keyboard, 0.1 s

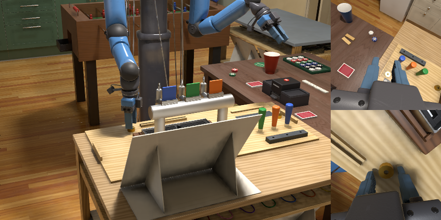R -134 795 1633, 0 100 0, -23 0 -97, 44. L 500 496 1844, 54 64 -55, -71 0 -70, 28. Base. Camera 838, 0 41 91, 100 -1 0

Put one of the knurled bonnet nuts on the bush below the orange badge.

R> d1 f5
